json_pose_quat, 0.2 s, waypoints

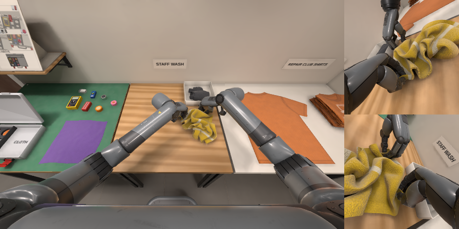R 616 -200 817, 6 -5 -100, 58 82 -1, 2, tips 18 41 120, 25 60 124, 6 59 123, -13 41 58. L 572 -49 817, 2 -2 -100, -61 79 -3, 0, tips 18 -44 119, 25 -60 123, 6 -60 123, -14 -58 121. Base. Head 0 53. Camera 123 1 1436, 61 0 -80, 0 -100 0
{"right": {"position": [0.616, -0.200, 0.817], "rotation": [0.035, 0.303, 0.952, -0.014], "gripper": 0.002, "thumb": [0.018, 0.041, 0.120], "index": [0.025, 0.060, 0.124], "middle": [0.006, 0.059, 0.123], "ring": [-0.013, 0.041, 0.058]}, "left": {"position": [0.572, -0.049, 0.817], "rotation": [0.007, -0.322, 0.947, -0.013], "gripper": 0.000, "thumb": [0.018, -0.044, 0.119], "index": [0.025, -0.060, 0.123], "middle": [0.006, -0.060, 0.123], "ring": [-0.014, -0.058, 0.121]}, "base": [0.000, 0.000, 0.000], "head": [0.000, 0.920]}

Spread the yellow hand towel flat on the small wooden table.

{"right": {"position": [0.615, -0.203, 0.815], "rotation": [0.033, 0.303, 0.952, -0.016], "gripper": 0.000, "thumb": [0.021, 0.064, 0.110], "index": [0.024, 0.043, 0.118], "middle": [0.006, 0.045, 0.117], "ring": [-0.013, 0.042, 0.057]}, "left": {"position": [0.573, -0.050, 0.816], "rotation": [0.006, -0.322, 0.947, -0.012], "thumb": [0.021, -0.064, 0.110], "index": [0.024, -0.043, 0.118], "middle": [0.006, -0.053, 0.121], "ring": [-0.014, -0.056, 0.121]}, "base": [0.000, 0.000, -0.001]}
